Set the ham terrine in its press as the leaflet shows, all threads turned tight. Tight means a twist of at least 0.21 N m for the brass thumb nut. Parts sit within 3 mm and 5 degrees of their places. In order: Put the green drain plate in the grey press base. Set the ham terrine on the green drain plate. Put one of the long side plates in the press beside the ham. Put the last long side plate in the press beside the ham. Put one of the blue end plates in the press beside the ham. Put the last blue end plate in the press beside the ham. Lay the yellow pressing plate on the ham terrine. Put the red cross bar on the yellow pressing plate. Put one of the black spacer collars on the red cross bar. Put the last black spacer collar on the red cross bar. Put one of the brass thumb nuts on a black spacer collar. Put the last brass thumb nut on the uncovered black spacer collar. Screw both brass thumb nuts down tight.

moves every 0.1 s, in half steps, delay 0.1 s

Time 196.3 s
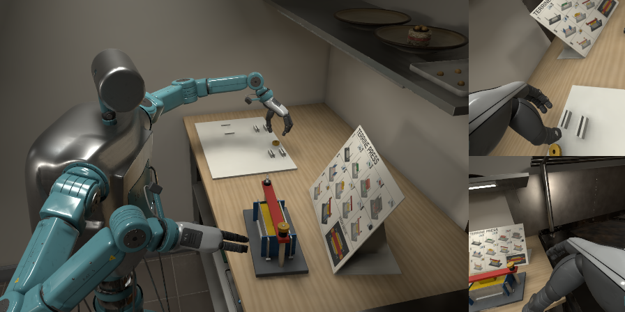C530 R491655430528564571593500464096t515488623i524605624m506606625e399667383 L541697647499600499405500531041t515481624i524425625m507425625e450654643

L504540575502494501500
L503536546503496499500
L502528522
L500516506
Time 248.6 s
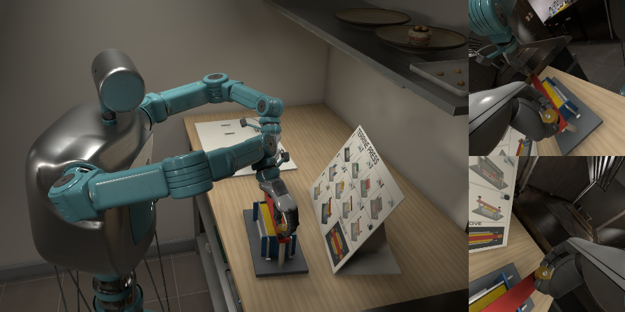C530 R532684474500600500546500411023t515527624i523565625m507565625e476621441 L525684537500600501495499600024t515472624i524432625m506433624e483640615

R500500500500536500500 L498500499499536502500
R500500500500538500500t504525491i499487496m499488495 L498500499500538500500t500478492i499513496
R499500497499534502500t505528490i498486496m499486494 L498500499500534500500t500475490i499515495m500510496
R499498497500530500500t507531488i497485495m499484493 L498500499500530500500t499472489i498516495m501511496
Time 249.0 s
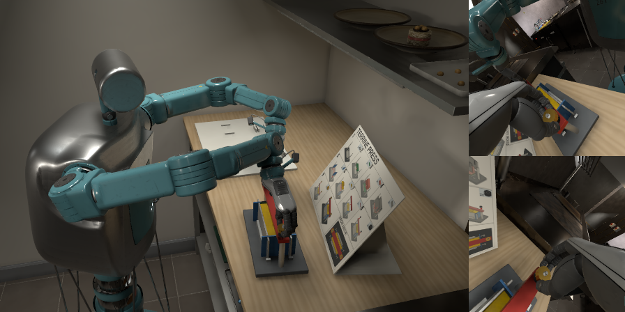C530 R532684474500600500522500403023t511528624i525564625m506566625e478624447 L525684537500600500520500598023t518471624i524432625m505434624e486642611

R498498499500528500500t508533487i497484495 L498500499500528500500t499469487i497517494m501513495e511496478
R498500499500526500500 L496500499502526501500t497470487
R496500499500524500500t510533487i497485495m499484493 L496500499502524501500m500512495
R496498499500524500500 L496498499500524500500t495470487
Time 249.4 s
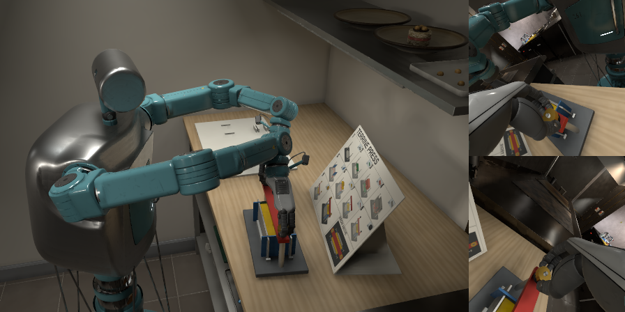C530 R532684474500600500503500400022t510528624i525563625m507566625e479626451 L525684536500600500538500593022t520471624i523433625m505435624e488642606

R498500499500522500500 L496498500500524500500
R498500499500518500500 L496500500500522500500
R496498499500512500500 Lt493470487
Rt512533487 L496498499502506501500
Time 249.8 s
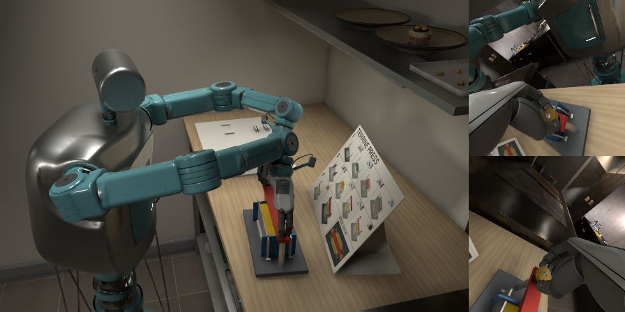C530 R532684474500600500489500401022t510528624i524564625m507566625e480627454 L525684536500600500551500586021t521470624i523433625m504435624e489643603

Lt491470487
hold
Rt509526491i497488496m499488495 Lt497478492i499513496m501509497
R498500499500498500500t503509498i499496499m500496499 L496500500500498500500t497492498i500505499m501503499
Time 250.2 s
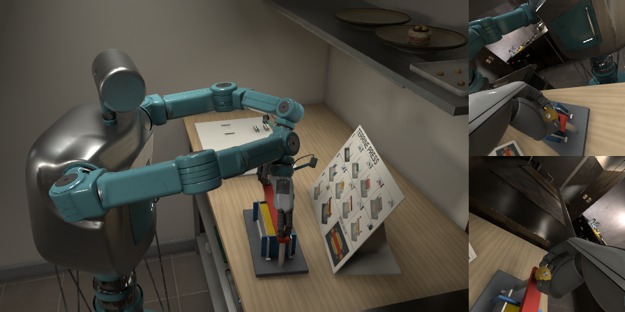C530 R532684474500600500488500401022t511527624i525564625m506566625e480628454 L525684536500600500551500586021t521470624i523432625m504435624e489642603

R498500499500492500500t500499500i500501500m500501500 L496500500500494500500t500501500i500499500m500499500
R497500501500486500500t500499500i500501500m500501500 L497500501500488500500
R497500501500482500500t500499500i500502500m500502500e496486488 L497500501500484500500t500501500i500498500m500498500
R498500499500478500500t500499500i500502500m500502500 L497500501500478500500t500501500i500497500m500498500
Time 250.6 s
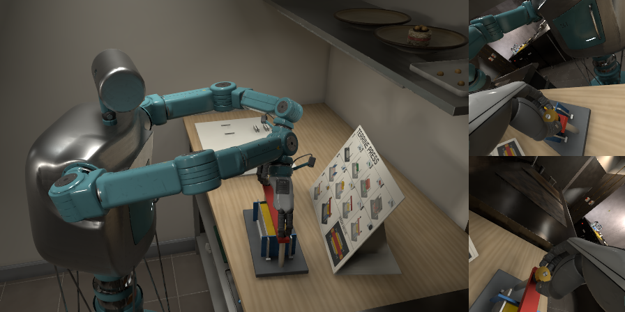C530 R532684474500600500495500400027t511525624i525566625m506568625e479626452 L525684536500600500546500589026t521473624i523431625m504433624e488643605

R498500499500472500500t501495500i500505500m500506500 L499500502500472500500t499506500i500495500m500494500
R500498500500462500500t503494500i499507500 L500500500500460500500t496507500m501493501
R502498501500450500500t504504500i499497500m500497500 L500500500500448500500t494497500i500503500m502500501e477488540
R500500500500442500500i499495500m500495500 L500500500500442500500t495495500
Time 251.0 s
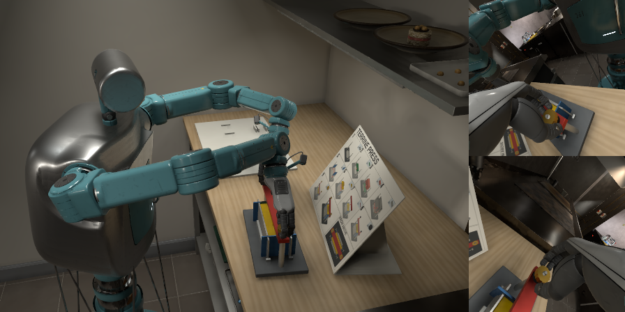C530 R532683474500600500520500402037t513520624i524572625m507573625e478623446 L525684536500600501522500597037t519479624i523427625m505427625e485642612

R500500500500444500500m500495500 L500498500500446500500m501504500
R500500500500466500500t501500500i500497500m500495500 L500500500500466500500t500495500i500504500m500505500
Ri500499500m500495500 Lt500501500i500504500m500505500
Rt500501500i500498500m500500499 Lt500499500i501500500m500501500
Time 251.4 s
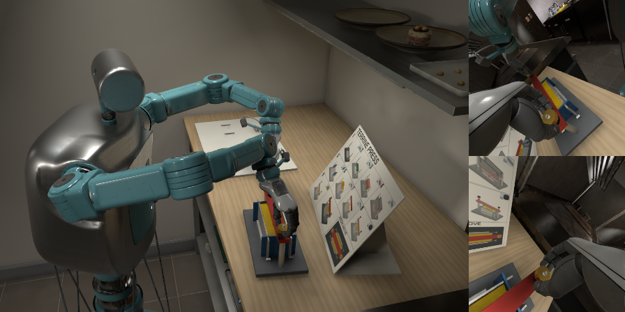C530 R532683474500600500549499413028t515524624i524567626m507566626e476621439 L525684536500600501491499600027t515474625i523432625m506431626e482640616

R500500500t501515497i499493498m500495498 Lt501486497i500505499m500505498
Rt502525492i498488496m499491496 Lt503473491i499511497m500511495
R500500500500502500500t502526492i498487496m499489496 Lt504465486i498516495m499516493
Rt503525492i498486496m499488496 L500500500500502500500t503467486
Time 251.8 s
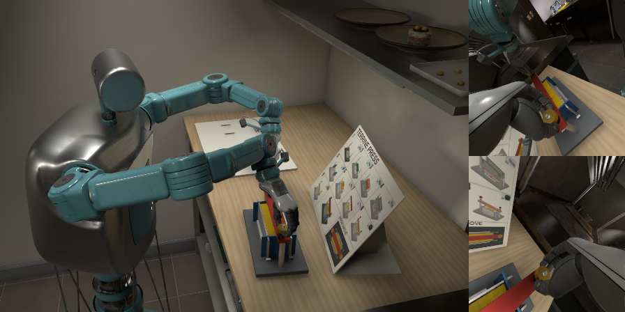C530 R532684474500600500549500413024t515527624i524566625m506566625e476621439 L525684537500600501491499600024t516471624i524433625m506432625e482640616

Rt504528490i498485495m500486495 Lt503467486i497517494m499517493
Rt504532488i497483495m500485494 Li497518494
R500500500500504500500t505534486i497483494m500484493 L501498498500504500500
R500500500500516500500 L501498498500516500500
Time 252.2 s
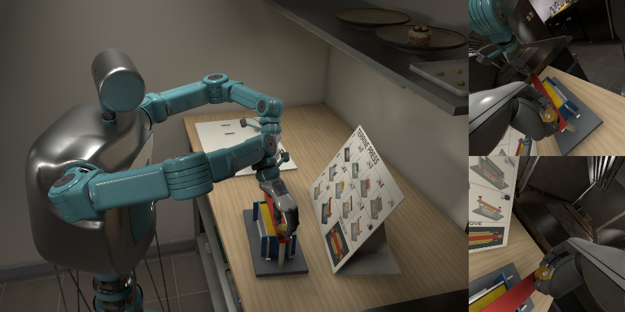C530 R532683474500600500548500412023t514527624i524565625m506565625e476621440 L525684537500600501492499600023t516471624i525433625m505433625e482640616

R500500500500530500500e505502526 L501498498500530500500
R500500500502536501500 L498498499500536500500e513502479
R498500499500538500500 L498498499500538500500
R498500499500534500500 L500498500500534500500t499467486m501515494
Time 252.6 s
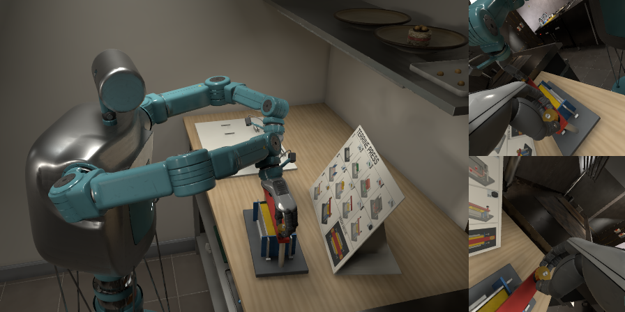C530 R532683474500600500529500404023t511527624i524564625m507566625e477622445 L525684537500600501513499599022t519471624i525434625m505434625e485641612

R498500499500530500500t511534486 L501500498500530500500
R498500499500528500500 L498500499500528500500
R498500499500526500500 L498500499500526500500t495467486
R498500499500526500500t514534486m498482492 L498500499500524500500
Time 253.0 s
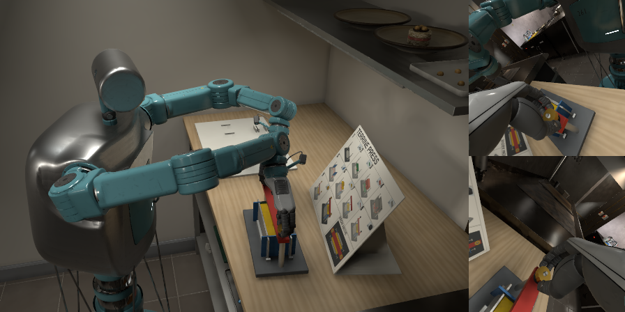C530 R532684474500600500508500400023t508527624i524564625m508567625e479625450 L525684536500600500534500594021t520471624i525433625m505434625e487642607

R496500499500526500500 L496500500500524500500
R496500499499524502500 L496498500502524501500
R496500499500520500500 L496498500502520501500t494467485
R496500499500512500500t512534486 L496500500500512500500
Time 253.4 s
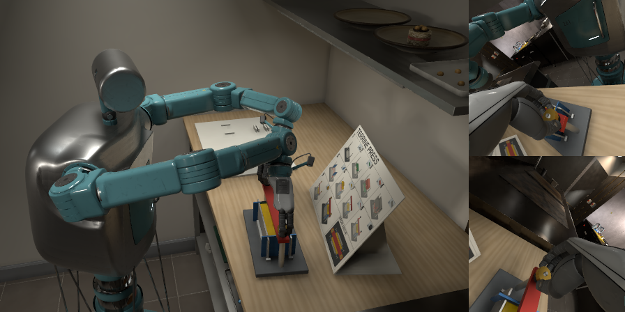C530 R533684474500600500491500400022t511528624i524563625m507566625e479627454 L525684536500600500549500587021t521471624i524433625m505435624e489643603

L496500500500506500500t493467486
hold
Rt514534486 Lt492467485
Rt511526491i497488496m499486494 Lt494475490i498513496m500510496
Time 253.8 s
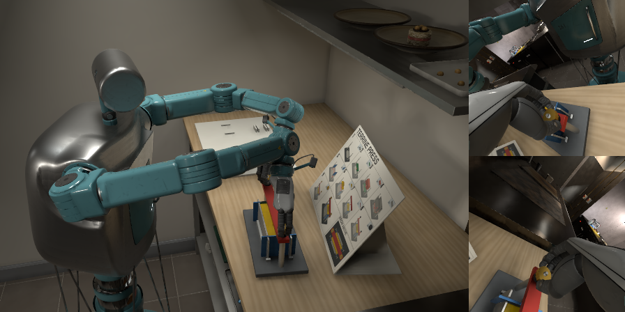C530 R532684474500600500489500401022t511528624i525563625m507566625e479627454 L525684536500600500551500586021t520471624i524433625m505435624e489643603

R496500499500498500500t504509498i499496499m499495498 L496500500500498500500t497491498i499504499m500503499
R496500499500494500500t499500500i500501500m500501500 L497500501500494500500t500501500i500499500m500499500e497492507
R498500499500488500500t499499500i500501500 L497500501502488501500t500501500i500499500
R497500501500482500500t499499500i500502500m500502500 L497500501502484501500t500501500i500498500m501498500
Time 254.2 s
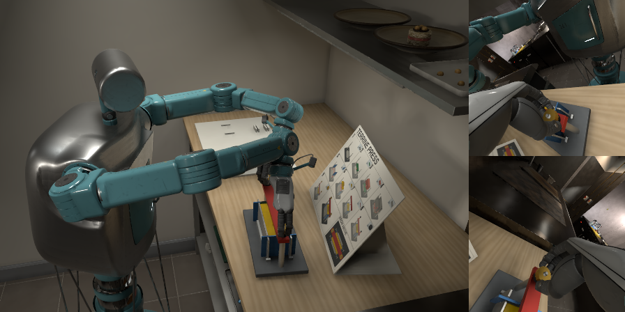C530 R532684474500600500492500400026t512525624i525565625m507567625e479627453 L525684536500600500548500588025t521473625i524432625m505434625e489642604

R498500499502478501500t499499500i500502500m500503500 L497500501500478500500t500501500i500498500m500498500
R500500500502472501500t500495499i500505500m500506500e496482479 L499500502500472500500t499506500i500495500m500494500
R500498500500460500500t502494500i499507500 L500500500501460498500t497508499m501493500
R500498500498450499500t504505500i499497500m500496500 L500498500501450498500t494496499i500503500m502501500
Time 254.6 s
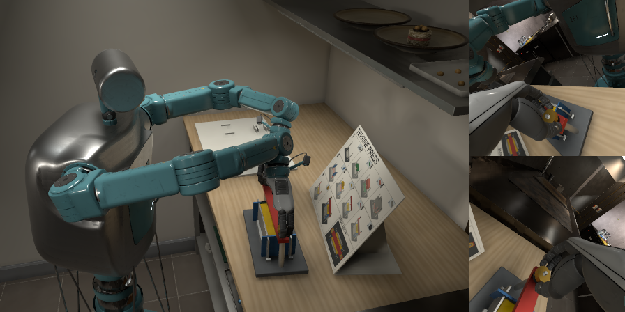C530 R532684474500600500511500401034t512522624i525569625m507572625e478623448 L525684536500600501531499595033t520477625i524428625m505429625e486641609

R500500500500444500500t503506500i499495500m500495500 L500500500500444500500t495494500
R500500500500444500500t502506500m500495500 L500500500498446499500t498495500i500505500
R500500500500464500500t501500500i499500500m500495500 L500500500498466499500t500500501i500505500m500504500
R500500500m500495500 Lt500501500i499500500m500504500
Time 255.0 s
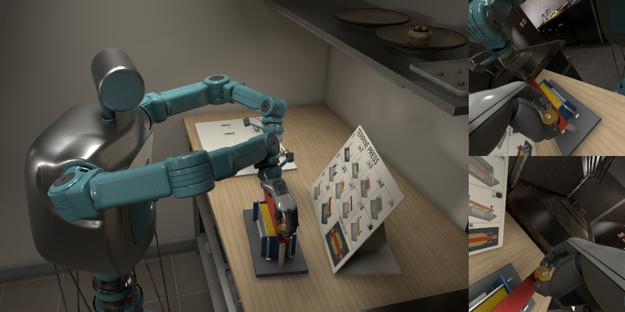C530 R532683474500600500548500412027t515525624i524567626m507568625e476621439 L525684536500600501494499600028t515474624i524432625m507431625e482640616

Rt500501500i500498500m499500500 L502500501500498500500t501493498i499502499m499502499
Rt501514497i500493499m499495498 Lt502479494i498508498m499507497
R500500500500502500500t501522494i499489497m499492496 Lt503470489i498514496m499512495
R500500500t501518495i499491497 L500500500500502500500i498515496m500513495
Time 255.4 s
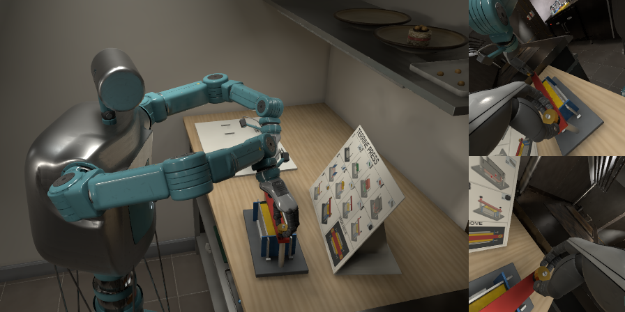C530 R532683474500600500549500413025t515526624i524566626m506566625e476621439 L525684537500600501491499600024t516472624i524433625m506432625e482640616

R500500500500502500500t502520494i498490497m500491496 Lt502472490i498516495m500514495
Rt502523492i498489496m500490496 Li498517495
Rt503524492 Lt502469487i498518494m499515494
R500500500500504500500t503524492i498488496m500489496 L500500500500504500500t502468487
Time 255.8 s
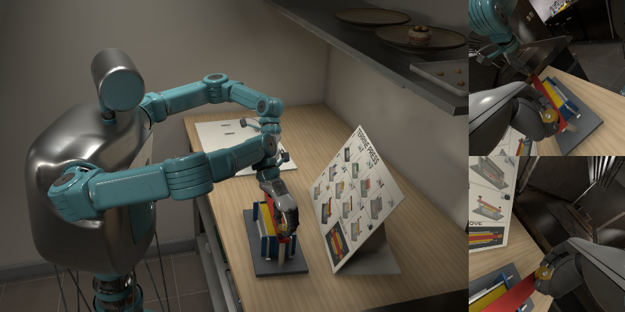C530 R532684474500600500548500413023t515527624i524565625m506565625e476621440 L525684536500600501492499600023t516471624i524433625m506433625e482640616

R501498498500516500500t503525491 L498498499500516500500
R500498500500528500500t503527490i498486496m500488495e506500528 L500498500500530500500
R500500500500536500500t504530489i498485495m499486494 L500500500500536500500e516502476
R499498497500538500500t506532487i497484494m499484493 L498500499500538500500
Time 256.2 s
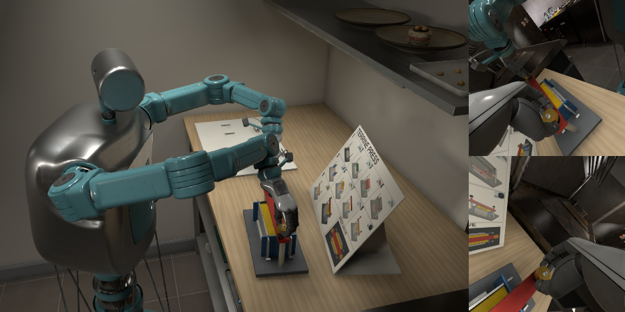C530 R532684474500600500536500407023t512527624i524565625m507566625e477622444 L525684536500600500506500600023t518471624i524433625m505434624e484641613

R499498497500536500500t508532487i497485495 L498498499500536500500t498468486
R498500499500532500500t510532487 L500498500500532500500
R496500499500528500500t512533487 L500500500500526500500t495469487m501514494
R496498499500526500500 L499500497500524500500
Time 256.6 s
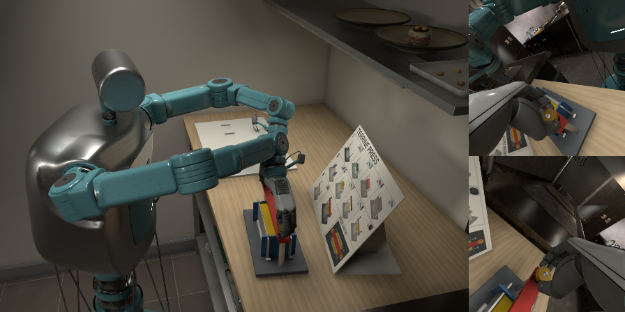C530 R532684474500600500512500401022t508528623i524564625m507566625e478624449 L525684537500600500530500595021t521470624i525434625m504434624e487642609

R500498500500524500500t514532487i497484495 L499500497502526501500
R501500498500524500500 L498500499502526501500
R501498498500524500500 L498500499500522500500t494469487m501513495
R500498500500520500500t516532487i496484494 L498500499500520500500
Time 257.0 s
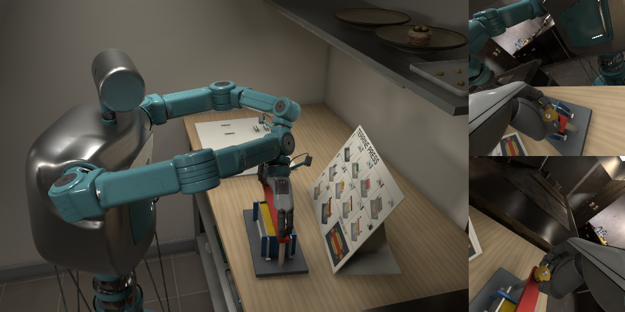C530 R532684474500600500495500400021t508528623i525564625m506565625e479627453 L525684536500600500545500589021t519471624i525433625m505435624e489643604

R502500501500512500500
Rt518532487i496483494 L496500500502506501500
R500498500 Lt493469487m501512495
hold
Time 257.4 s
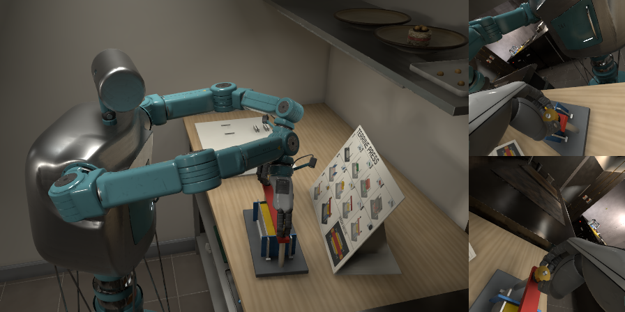C530 R532684474500600500489500401022t511528624i524565625m506565625e479627454 L525684536500600500551500586022t519471624i524433625m505435624e489643603

Rt509526491i498487495m500489495 L497500501500502500500t495476491i498513496m500509496
R500500500501498498500t501509498i499495499m500496499 L497500501500498500500t497492498i499504499m500503499
R500500500500494500500t497500500i500501500m500501500 L497500501500494500500t500501500i500499500m500499500
R500500500500488500500t497499500i500501500m500501500 L497500501500490500500t500501500i500499500e496492511
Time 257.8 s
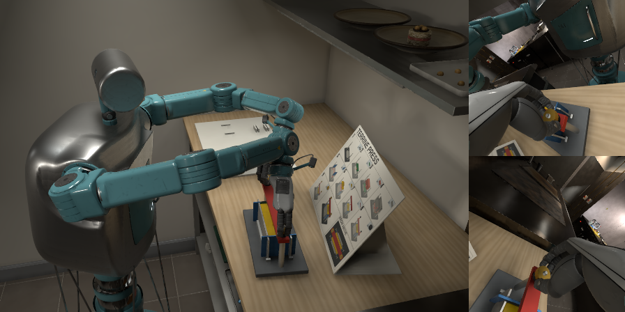C530 R532683474500600500490500400024t515526624i524565625m506566625e479627453 L525684536500600500550500587023t519472624i524433625m505434624e489643603

R500500500500484500500t498499500i500502500m500501500 L497500501500484500500t500501500i500498500m500498500
R500500500500478500500t499499499i500502500m500502500 L497500501502478501500t500501500i500498500m500498500
R500500500500472500500t499495499i499506500m500505500e496484479 L500500500500472500500t499506500i500495500m500494500
R500500500500460500500t501494500m500508500 L500500500500460500500t497507500i500496500m501493500
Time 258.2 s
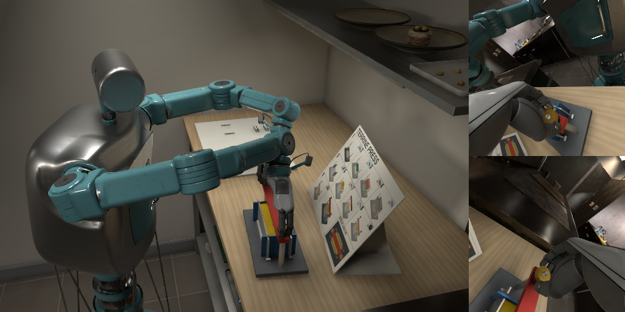C530 R532684474500600500504500400029t513524624i524568625m506568625e479625450 L525684536500600501538499593029t519474624i524430625m505431625e487642607

R498498499500450500500t502503500i500496500m500497500 L500500500500448500500t496497500i499503500m502501501
R498500499500444500500i500495500m500496500 L500500500500442500500
R500500500500446500500i500494500m500495500e486482455 L500500500498446499500i500505500
R500500500502466501500t501501500i500494500m500495500 L500500500498466499500i500505500m500506500
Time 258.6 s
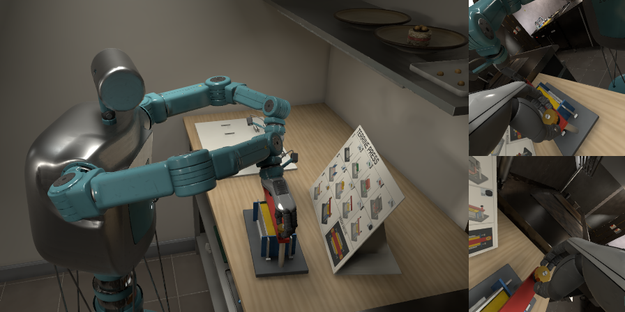C530 R532684474500600500540500408028t514524624i524567626m506568625e476621441 L525684536500600501501499600029t515474625i524431625m507430626e483640615

R500500500t500499500i500499499 Lt500500499i500499500m500506500
Ri500500499m500495500 Lt500494498i499503499m500503498
Rt501507499i499494499m500498499 Lt502480494i499509497m499508496
Rt502520495i498488498m500493497 L499498502500502500500t502473492i499512497m499511495
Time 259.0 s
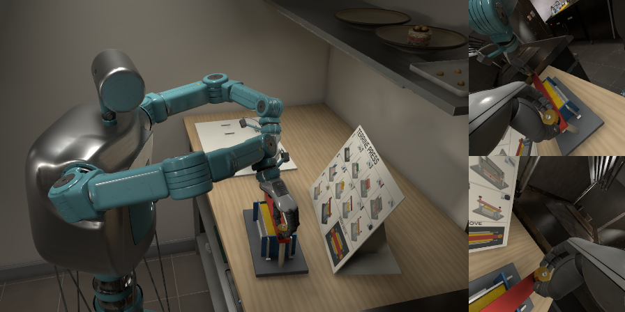C530 R532683474500600500549500413027t515523624i524566625m506565626e476621439 L525684536500600500491500600026t515474624i524433625m507432625e482640616

Rt502527492i498485496m500489495 Lt502475492
R500500500500502500500t502523493 Lt502477493i498512497
Rt502524492i498485495m500488495 Lt502474491i498514496m500513495
L500498500500502500500t502471489i497515495m500514494
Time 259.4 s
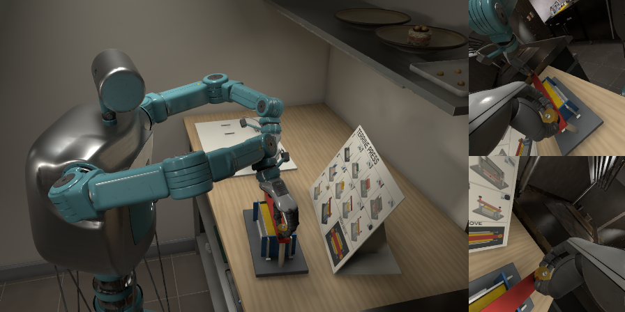C530 R532683474500600500548500412023t515526624i525564626m506565625e476621439 L525684536500600500492500600023t516471624i524433625m506433625e482640616

R500500500500504500500 L500498500500504500500t503468486i497517494m499516493
R499500502500516500500t503527491i497484495m499487495 L500498500500516500500e506496490
R499500502500528500500t503530489i496483494m499486494 L500498500500530500500
R500500500500534500500t504527491i496484495m499487495 L498498499500536500500t502469487
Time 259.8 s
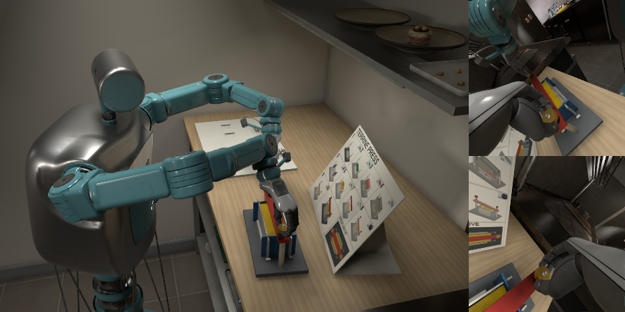C530 R532683474500600500541500409023t514527624i525564626m507565625e476621442 L525684537500600500500500600023t517471624i523433625m505433625e483640615

R500500500500536500500t506530489i496483494m499485493 L498498499500536500500
R498500499500534500500t509533487i496482493m499483492 L498498499500534500500t498469487
R496500500500532500500 L498498499500532500500
R496500500500528500500t512533487 L498498499500528500500t495468487m501513495
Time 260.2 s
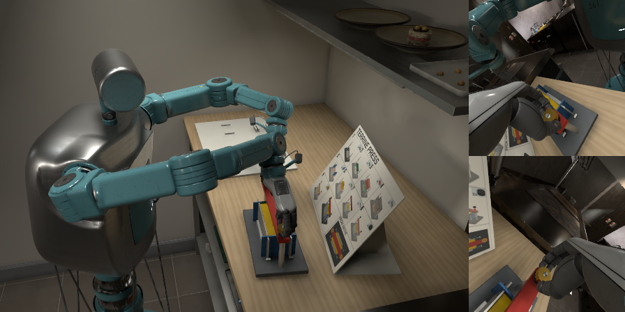C530 R533683474501600500518500402022t509527624i524562625m507566625e478624448 L525684536500600500524500597022t521471624i523433625m505435625e486642610

R496500500499526502500t514533487m498482492 L500498500500526500500
R496500500499526502500 L500498500500524500500t493469487
R496500500500526500500 L498498499502524501500
R496500500500524500500t516534487 L498498499502522501500
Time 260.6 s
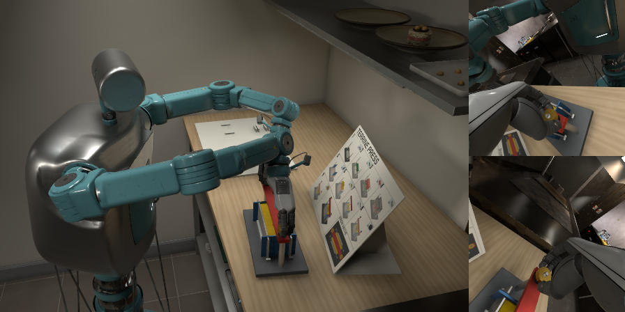C530 R533683474500600500500500400022t508527623i524562625m506566625e479626452 L525684536500600500542500591022t520470624i523433625m505434625e488643605

R496500500500520500500 L496498500500520500500t493469487m501513494e507494483
R496500500502514501500t518534486 L496498500500514500500
hold
Lt492469486
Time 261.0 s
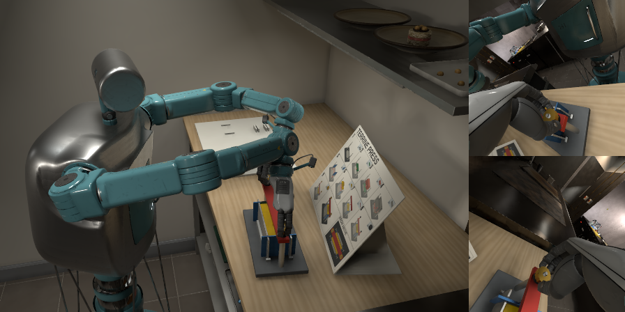C530 R532684474500600500489500401021t509527624i524564626m506564625e479627453 L525684536500600500551500586022t520471624i523433625m506435625e489642602

Rt517534486i496480493m500485493
Rt513526492i497485495m500488495 Lt497477491i499513496m500510496
R502500501500498500500t505509498i499494498m500496498 L497500501500498500500t497492498i500505499m500503499
R502500501500494500500t500499500i501500500m499500500e496490499 L497500501500494500500t501500500i500499500m500499500
R502500501500488500500t500499500i500501500m500501500 L497500501500488500500t500501500i500498500
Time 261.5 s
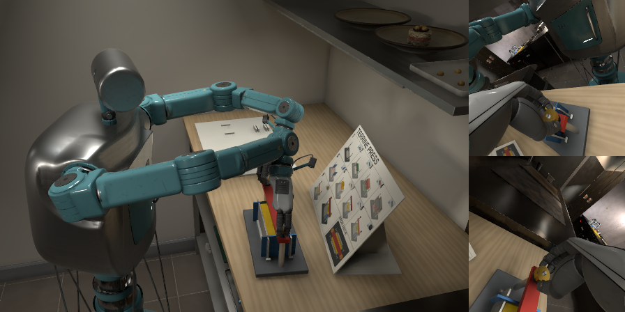C530 R532684474500600500490500400023t509527624i524565626m506565625e479627453 L525684536500600500550500587024t520472624i524433625m505434625e489642603

R502500501500478500500t500498500i500501500m500501500 L497500501502478501500t500501500i500498500m500498500
R502500501500452500500t501498500i499502500m500502500 L499500502502452501500t500501500i500498500m500498500
R502500501501424498500t502495500i499506500m500505500 L499500502501424498500t499506500i500495500m500494500e466486564
R500498500501410498500t503493500i499509499m501509499 L499500502499410497500t497508500i500494500m501493500
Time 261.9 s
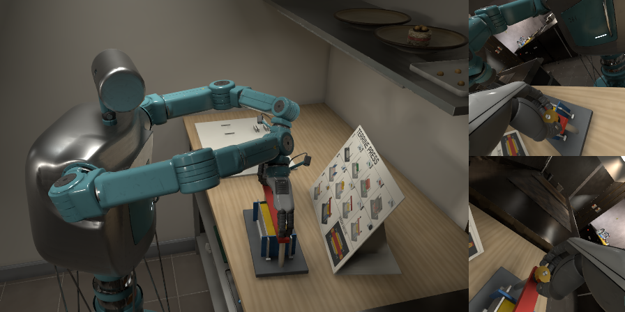C530 R532684474500600500517500401029t509524624i524568626m505567625e478623446 L525684536500600501525499597029t520475624i523430625m505431625e485641611

R498498499500408500500t504495501i500506500m501507500 L500500500498408499500t496506500i500496500m501495500
R499500497500410500500t503498500m501503500e474482425 L501500498498410499500t497502500i500499500m501499500e470464537
R501500498500412500500t503504501i500497500m500498501 L501500498498410499500t498496500i500502500m501502500
R500500500500414500500t502507500i500493499m500495500 L498498499498412499500t499494500i500504500m500504500
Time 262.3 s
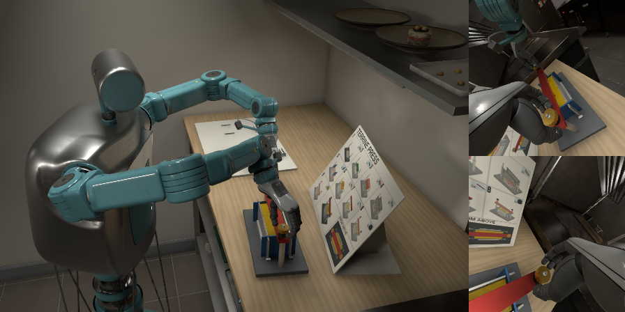C530 R532684474500600500575500433041t514519624i524575626m506575625e472619429 L525684536501600501460499592040t516481624i523425625m506426625e479634620

R500498500500416500500i500493499m500495500e470506430 L498498499498414499500i500504500m500504500
R501500498500442500500t501505500i500494500m500495500 L502498501498440499500t499495500i500504500m500504500
R501500498500476500500t500504500i500496500m500495500 L503498499498474499500t499496500i500504500m500504500
Rt500499500i500501500m500495500 Lt500496500i500504500m500504500
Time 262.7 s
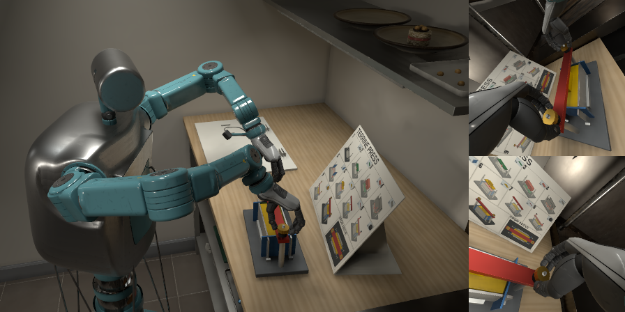C530 R532683474501600500597499477028t515525625i524567625m506568625e468620419 L525684536501600500421500561029t515475625i523430625m506431625e478630619

Ri500501500m500495500 Lt500501500i500504500m500504500
Rt501505499i499497499m500499499 Lt500498499i500501500m500501500
Rt501512498i499494499m500498499 Lt500491498i500502499m500502499
Rt501509498i500496499m500499499 Lt501485496i499504498m500504498
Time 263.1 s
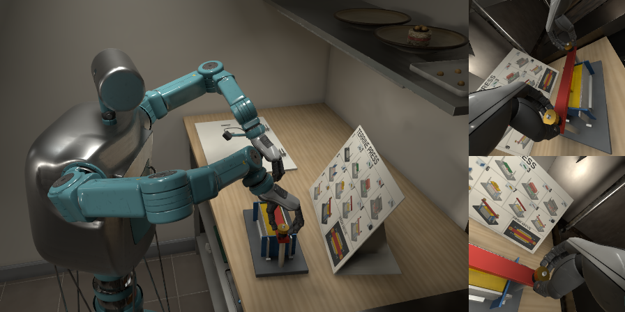C530 R532683474500600500597500477026t515525624i524567625m506566625e468620419 L525684536501600500421500561027t515475625i524432625m506433625e478630619

Rt501509498i500496499m500497499 Lt501484496i499506498m500505498
R500500500500514500500t501511497i499495499m500496498 L500500500500512500500m500506498
R500500500502546501500m500495498 L500500500501546503500
R502500501500574500500t501511498i499494499 L500500500501574503500
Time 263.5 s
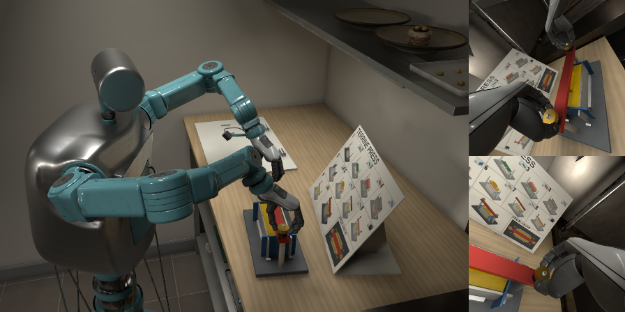C530 R532683474500600500595500470025t514526624i524566625m506566625e469620422 L525684536500600501425500567024t515472624i524432625m507433625e478631620

R502500501500586500500t503513497m500494498e531492579 L500500500500586500500i499507499
R502500501500588500500t506515497i499494499 L500500500500588500500e521556485
R500500500500590500500t509515497i499494498m499494498 L499500497500592500500t495487496
R500500500500600500500 L502502501500602500500
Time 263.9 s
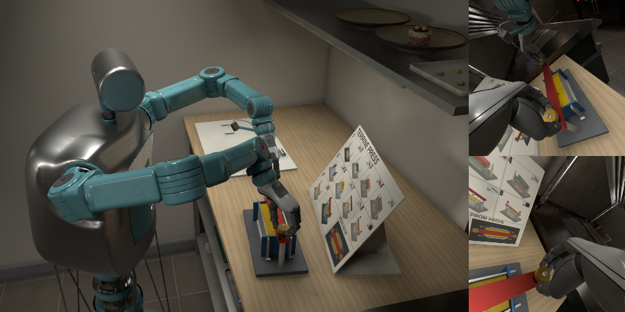C530 R532683474500600500560500420024t511527624i524565626m507566625e475620438 L525684536500600501477499597023t521471624i523433625m506433625e482640617

R502500501498610499500t506510498i499495499m500496499 L502502501500610500500t494491498i500504499m500504499
R504500501498612499500t502502500i499498500m501500500 L502502501499614502500t499497500i500501500m500502500
R504500501500596500500t501499500i499500500m501501500 L503500499500598500500t500501500i500499500m500499500
R503502499500520500500t501498500i500501500m500501500e504508521 L503502499503522499500t499502500i500498500
